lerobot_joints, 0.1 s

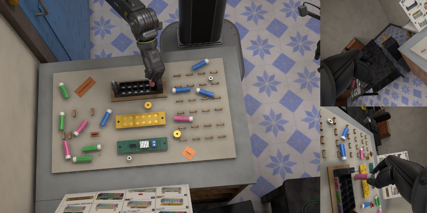R joints -7 38 -15 126 15 -65 -7, 436 -244 147, 24 -34 -91, 82 57 0, 5, tips 14 27 105, 13 52 105, 6 38 53, -8 36 47, -18 35 43. L joints 73 60 -68 119 55 -79 57, 524 228 348, 1 0 -100, -100 0 -1, 13, tips 13 -21 105, 13 -58 105, 5 -36 63, -8 -34 56, -18 -33 50. Torso joints 915. Base. Camera 960 -183 1364, -32 -3 -95, 7 100 -6
{"right_j1.pos": -6.9, "right_j2.pos": 38.3, "right_j3.pos": -15.5, "right_j4.pos": 126.3, "right_j5.pos": 14.5, "right_j6.pos": -64.8, "right_j7.pos": -7.3, "right_grip.pos": 6, "right_thumb_x.pos": 13.6, "right_thumb_y.pos": 27.2, "right_thumb_z.pos": 104.6, "right_index_x.pos": 12.9, "right_index_y.pos": 52.0, "right_index_z.pos": 105.1, "right_middle_x.pos": 5.7, "right_middle_y.pos": 37.8, "right_middle_z.pos": 53.1, "right_ring_x.pos": -8.3, "right_ring_y.pos": 35.8, "right_ring_z.pos": 46.9, "right_little_x.pos": -18.3, "right_little_y.pos": 34.8, "right_little_z.pos": 43.0, "left_j1.pos": 73.4, "left_j2.pos": 60.5, "left_j3.pos": -68.3, "left_j4.pos": 119.1, "left_j5.pos": 54.9, "left_j6.pos": -78.9, "left_j7.pos": 57.0, "left_grip.pos": 17, "left_thumb_x.pos": 12.7, "left_thumb_y.pos": -21.1, "left_thumb_z.pos": 104.7, "left_index_x.pos": 13.0, "left_index_y.pos": -57.7, "left_index_z.pos": 105.4, "left_middle_x.pos": 5.2, "left_middle_y.pos": -36.5, "left_middle_z.pos": 62.9, "left_ring_x.pos": -8.3, "left_ring_y.pos": -33.6, "left_ring_z.pos": 55.9, "left_little_x.pos": -17.9, "left_little_y.pos": -33.2, "left_little_z.pos": 50.3, "t1.pos": 915.0, "forward.pos": 0.0, "left.pos": 0.0, "turn_left.pos": 0.0}

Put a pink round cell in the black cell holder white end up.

{"right_j1.pos": -7.7, "right_j2.pos": 37.5, "right_j3.pos": -16.3, "right_j4.pos": 123.7, "right_j5.pos": 13.3, "right_j6.pos": -62.0, "right_j7.pos": -7.5, "right_grip.pos": 0, "right_thumb_x.pos": 15.5, "right_thumb_y.pos": 46.4, "right_thumb_z.pos": 97.5, "right_index_x.pos": 16.4, "right_index_y.pos": 33.4, "right_index_z.pos": 97.9, "right_middle_x.pos": 5.6, "right_middle_y.pos": 37.8, "right_middle_z.pos": 53.1, "right_ring_x.pos": -8.3, "right_ring_y.pos": 35.6, "right_ring_z.pos": 47.4, "right_little_x.pos": -17.9, "right_little_y.pos": 34.3, "right_little_z.pos": 43.5, "left_j1.pos": 73.4, "left_j2.pos": 60.5, "left_j3.pos": -68.3, "left_j4.pos": 119.1, "left_j5.pos": 54.9, "left_j6.pos": -79.0, "left_j7.pos": 57.0, "left_grip.pos": 17, "left_thumb_x.pos": 12.8, "left_thumb_y.pos": -21.0, "left_thumb_z.pos": 104.7, "left_index_x.pos": 12.9, "left_index_y.pos": -57.9, "left_index_z.pos": 105.4, "left_middle_x.pos": 5.1, "left_middle_y.pos": -36.7, "left_middle_z.pos": 63.3, "left_ring_x.pos": -8.4, "left_ring_y.pos": -33.6, "left_ring_z.pos": 56.0, "left_little_x.pos": -17.7, "left_little_y.pos": -33.3, "left_little_z.pos": 50.3, "t1.pos": 915.0, "forward.pos": 0.0, "left.pos": -0.1, "turn_left.pos": 0.0}
